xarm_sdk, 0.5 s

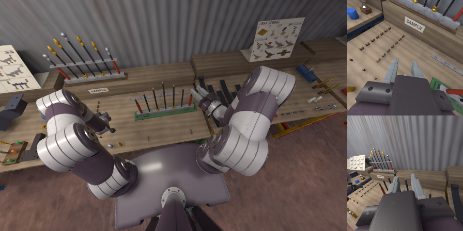R 404 -214 423, 90 43 -1, 43 -90 0, 32. L 489 394 207, 74 35 -57, 43 -90 0, 37. Base. Camera 6 -13 915, 48 -9 -87, -19 -98 0
right.set_servo_cartesian([404.3, -214.2, 423.4, -158.1, -89.3, 3.7])
right.set_gripper_position(291)
left.set_servo_cartesian([488.9, 394.4, 206.9, 179.9, -55.0, 25.5])
left.set_gripper_position(337)
base.move(0.0, 0.0, 0.0)

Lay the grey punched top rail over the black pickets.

right.set_servo_cartesian([400.9, -215.4, 424.5, -147.3, -89.6, -7.1])
left.set_servo_cartesian([486.1, 393.5, 208.7, 179.8, -55.1, 25.5])
base.move(36.9, 11.6, 0.0)
